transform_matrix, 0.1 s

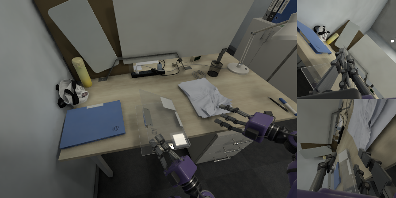R 478 -436 118, 84 44 -31, -28 -14 -95, 61. L 407 -98 113, 87 43 25, 0 -50 87, 1. Camera 184 -15 599, 68 -13 -72, -19 -98 0
right matrix: 0.466 -0.278 0.840 0.478 -0.885 -0.141 0.445 -0.436 -0.005 -0.950 -0.312 0.118; gripper: 0.061
left matrix: -0.500 -0.002 0.866 0.407 0.750 -0.500 0.433 -0.098 0.432 0.866 0.251 0.113; gripper: 0.001

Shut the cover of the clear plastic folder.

right matrix: 0.467 -0.279 0.839 0.478 -0.884 -0.141 0.445 -0.436 -0.006 -0.950 -0.313 0.118
left matrix: -0.504 0.010 0.864 0.407 0.790 -0.398 0.466 -0.089 0.349 0.917 0.193 0.095; gripper: 0.000
